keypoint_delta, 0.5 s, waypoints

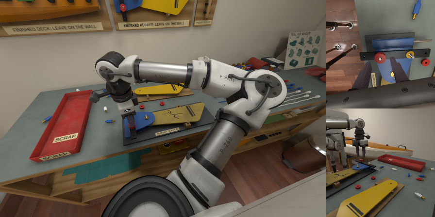R -137 357 294, 0 100 1, -44 -1 90, 44. Base. Camera 474, 0 71 71, 100 0 0

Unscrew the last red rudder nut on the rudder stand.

R500526500511499506489500492 B500500500
